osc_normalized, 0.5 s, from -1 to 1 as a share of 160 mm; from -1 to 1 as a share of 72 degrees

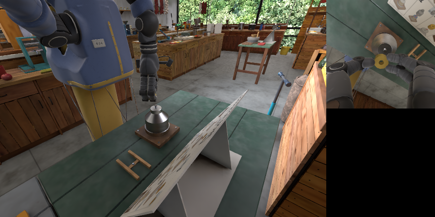R 607 -144 180, -1 0 -100, 48 -88 -1, 26, tips 0 -25 158, 15 23 160, -15 23 160. Base. Camera 977 -547 452, -53 67 -52, 80 60 -3

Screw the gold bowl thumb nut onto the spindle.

[0.113, -0.018, -0.111, 0.000, 0.000, 0.027, 0.85, 0.000, 0.000, 0.000, 0.000, 0.000, 0.000, 0.000, 0.000, 0.000, 0.000, 0.000, 0.000]
